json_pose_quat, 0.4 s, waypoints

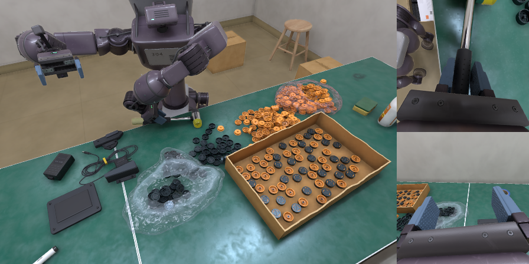R 714 -255 442, 87 48 -6, 49 -87 12, 94. L 511 -20 49, -7 66 -74, 99 11 0, 29. Camera 1321 153 816, -68 0 -73, 3 100 -3
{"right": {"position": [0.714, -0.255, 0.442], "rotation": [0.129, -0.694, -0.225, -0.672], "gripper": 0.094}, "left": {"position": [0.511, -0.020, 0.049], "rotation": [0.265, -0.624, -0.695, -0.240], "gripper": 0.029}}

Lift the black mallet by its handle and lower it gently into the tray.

{"left": {"position": [0.516, -0.013, 0.115], "rotation": [0.273, -0.623, -0.691, -0.245], "gripper": 0.000}}
